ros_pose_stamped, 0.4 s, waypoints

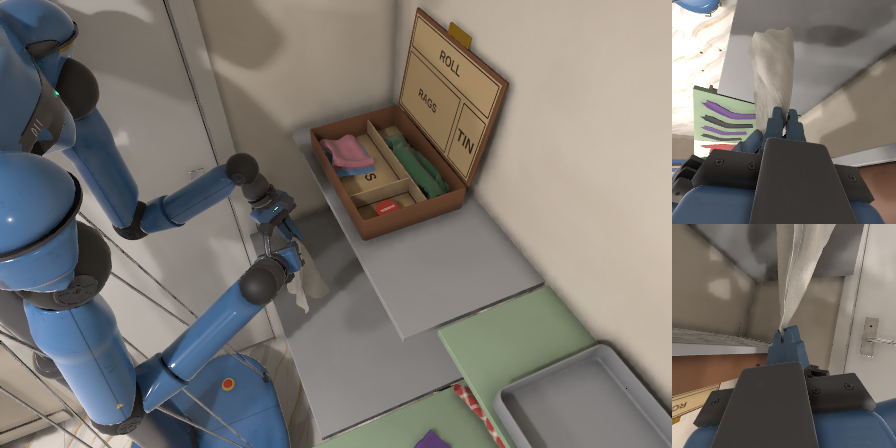R 405 20 328, 46 71 -54, -89 31 -34, 2. L 423 63 311, 33 -32 -89, 90 40 19, 9. Base. Camera 303 -669 1196, 20 63 -75, 93 -36 -5
right_pose: {position: {x: 0.4054, y: 0.0202, z: 0.3282}, orientation: {x: -0.572, y: 0.665, z: 0.137, w: 0.461}}
right_gripper: {position: 0.0018}
left_pose: {position: {x: 0.4226, y: 0.0626, z: 0.3106}, orientation: {x: 0.546, y: 0.803, z: -0.041, w: 0.236}}
left_gripper: {position: 0.0093}
base: {forward: 0.0000, left: 0.0000, turn_left: 0.000}

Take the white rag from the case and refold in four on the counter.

right_pose: {position: {x: 0.4084, y: 0.0087, z: 0.3342}, orientation: {x: -0.613, y: 0.662, z: 0.102, w: 0.419}}
right_gripper: {position: 0.0000}
left_pose: {position: {x: 0.4239, y: 0.0492, z: 0.3086}, orientation: {x: 0.574, y: 0.763, z: -0.091, w: 0.283}}
left_gripper: {position: 0.0052}
base: {forward: 0.0001, left: 0.0003, turn_left: 0.000}
